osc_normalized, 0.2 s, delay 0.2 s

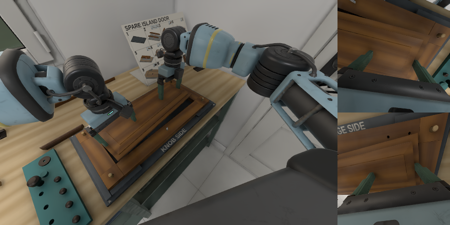R 633 -161 75, -8 9 -99, 54 -83 -12, 110. L 484 65 80, 1 -7 -100, -55 83 -6, 110. Base. Head -17 49. Camera 205 -23 440, 63 -19 -75, -29 -96 0

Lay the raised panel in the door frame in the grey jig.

[-0.007, -0.002, -0.004, -0.001, 0.001, -0.012, -0.99, 0.004, 0.000, -0.005, 0.002, -0.002, -0.012, -1.00, 0.000, 0.000, 0.000, 0.000, 0.000]
